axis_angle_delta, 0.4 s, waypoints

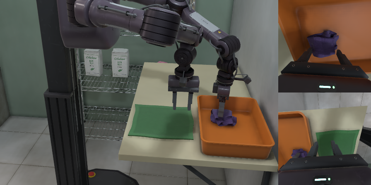R 404 -134 927, 0 0 -100, -100 -3 0, 44. L 577 18 842, 0 0 -100, -16 -99 0, 84. Base. Camera 371 -1217 1531, -11 89 -45, 99 12 0

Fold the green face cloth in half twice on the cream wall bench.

right position: 0.3 0.2 -1.2; rotation: 0.08 0.14 -0.99 1.0
left position: -3.1 1.5 5.2; rotation: 0.00 0.02 -1.00 15.4; gripper: 7.3
base: 0.0 0.0 0.0
